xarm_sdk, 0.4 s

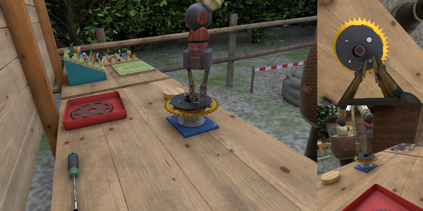R 664 166 128, 1 0 -100, -95 30 -1, 19. Base. Camera 715 882 435, 12 -90 -41, -99 -10 -8
arm.set_servo_cartesian([664.4, 165.6, 127.5, -179.5, 0.0, -107.7])
arm.set_gripper_position(121)
base.move(0.0, 0.0, 0.0)

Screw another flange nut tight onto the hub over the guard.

arm.set_servo_cartesian([664.2, 165.9, 127.0, -179.8, -0.1, -81.2])
arm.set_gripper_position(4)
base.move(-0.1, 0.0, 0.0)
